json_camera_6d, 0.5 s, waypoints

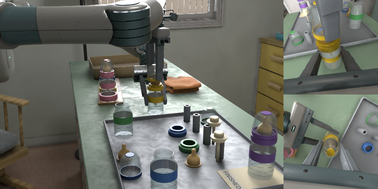R 46 -69 1155, 2 95 31, 45 27 -85, 50. L 50 23 1180, 13 74 -66, -99 6 -12, 55. Base. Camera 442, -2 -95 -31
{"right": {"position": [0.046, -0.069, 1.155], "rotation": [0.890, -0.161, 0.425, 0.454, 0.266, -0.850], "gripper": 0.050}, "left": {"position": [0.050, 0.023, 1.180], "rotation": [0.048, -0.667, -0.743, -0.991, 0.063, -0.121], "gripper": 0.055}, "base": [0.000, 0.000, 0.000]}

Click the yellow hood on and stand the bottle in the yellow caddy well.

{"right": {"position": [0.046, -0.064, 1.157], "rotation": [0.889, -0.164, 0.428, 0.458, 0.268, -0.848], "gripper": 0.042}, "left": {"position": [0.050, 0.023, 1.179], "rotation": [0.046, -0.668, -0.743, -0.991, 0.064, -0.120], "gripper": 0.050}, "base": [0.000, 0.000, 0.001]}
